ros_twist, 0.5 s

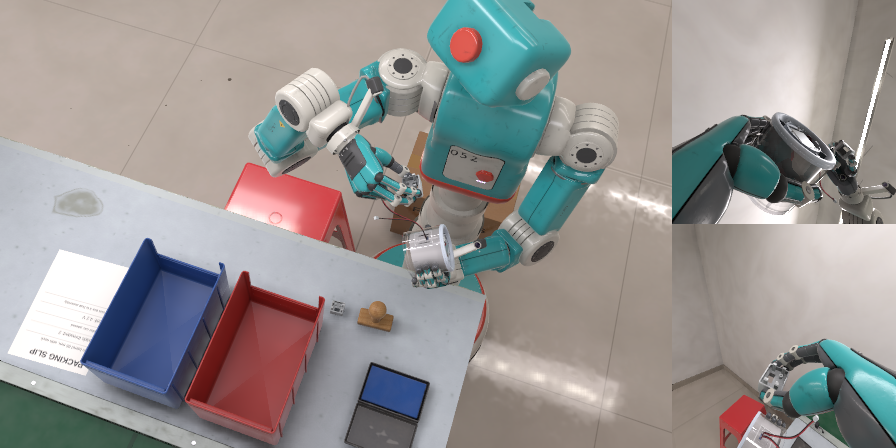R 320 -75 494, -13 87 -47, 92 28 27, 19, tips 9 14 83, 16 43 84, 5 43 84, -6 28 37, -14 27 34. L 321 -27 351, -11 -41 91, -92 -30 -24, 59, tips 10 4 82, 14 -66 82, 3 -65 84, -8 -65 82, -19 -69 67. Camera 759 -38 1228, -44 -13 -89, -33 94 3

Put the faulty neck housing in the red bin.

right_twist: {linear: {x: 0.000, y: 0.000, z: 0.000}, angular: {x: 0.00, y: 0.00, z: 0.00}}
right_gripper: {position: 0.004}
right_thumb: {thumb_x: 0.000, thumb_y: 0.000, thumb_z: 0.000}
right_index: {index_x: 0.000, index_y: 0.000, index_z: 0.000}
right_middle: {middle_x: 0.000, middle_y: 0.000, middle_z: 0.000}
right_ring: {ring_x: 0.000, ring_y: 0.000, ring_z: 0.000}
right_little: {little_x: 0.000, little_y: 0.000, little_z: 0.000}
left_twist: {linear: {x: 0.000, y: 0.000, z: 0.000}, angular: {x: 0.00, y: 0.00, z: 0.00}}
left_gripper: {position: 0.044}
left_thumb: {thumb_x: 0.000, thumb_y: 0.000, thumb_z: 0.000}
left_index: {index_x: 0.000, index_y: 0.000, index_z: 0.000}
left_middle: {middle_x: 0.000, middle_y: 0.000, middle_z: 0.000}
left_ring: {ring_x: 0.000, ring_y: 0.000, ring_z: 0.000}
left_little: {little_x: 0.000, little_y: 0.000, little_z: 0.000}
